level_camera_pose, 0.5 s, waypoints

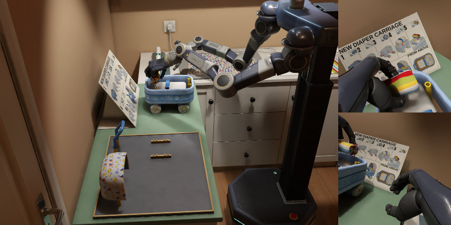R -17 846 1870, -39 77 -51, -86 -50 -9, 30, tips 15 24 124, 24 69 125, 7 69 125, -10 40 66, -22 39 60. L -100 780 1617, -19 93 31, 98 20 -2, 44, tips 15 -15 124, 24 -75 125, 6 -74 125, -10 -43 56, -22 -42 51. Base. Camera 973, -2 53 85, 100 3 0
R496712718461577449414450491030t500500500i500500500m500500500r500500500l500500500 L475695654481593531598520498044t500500500i500500500m500500500r500500500l500500500 B500500500

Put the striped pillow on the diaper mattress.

R496711717461577449414450491030i499500501r500500499 L475695656481593532598520499030t502488498i499506499m500506498
